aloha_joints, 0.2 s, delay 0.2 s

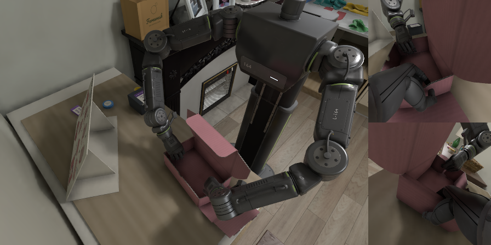R joints 77 36 -118 84 128 -36 -59, 446 -104 31, -22 -2 -97, 13 99 -4, 4, tips 13 31 104, 18 48 104, 4 48 103, -11 49 101, -23 49 91. L joints 65 28 -95 60 122 -75 -60, 446 125 47, -53 11 -84, 4 99 11, 0, tips 14 -28 90, 17 -40 89, 5 -38 50, -9 -36 47, -18 -35 42. Torso joints 775. Base. Camera 824 306 824, -48 -49 -73, -73 69 2
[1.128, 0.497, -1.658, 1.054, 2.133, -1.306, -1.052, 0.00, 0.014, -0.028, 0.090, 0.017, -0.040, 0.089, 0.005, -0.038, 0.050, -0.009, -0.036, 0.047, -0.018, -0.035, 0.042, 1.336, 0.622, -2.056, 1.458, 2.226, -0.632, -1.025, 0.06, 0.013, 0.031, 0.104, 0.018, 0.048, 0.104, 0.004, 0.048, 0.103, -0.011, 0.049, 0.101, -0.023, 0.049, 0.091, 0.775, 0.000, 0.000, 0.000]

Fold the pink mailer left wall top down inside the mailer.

[1.114, 0.480, -1.658, 1.013, 2.141, -1.320, -1.069, 0.01, 0.017, -0.047, 0.080, 0.019, -0.027, 0.080, 0.005, -0.038, 0.052, -0.009, -0.035, 0.047, -0.018, -0.035, 0.043, 1.296, 0.593, -2.041, 1.393, 2.243, -0.657, -1.045, 0.00, 0.015, 0.047, 0.097, 0.017, 0.042, 0.102, 0.004, 0.047, 0.103, -0.010, 0.048, 0.101, -0.023, 0.050, 0.091, 0.773, 0.000, 0.000, 0.000]
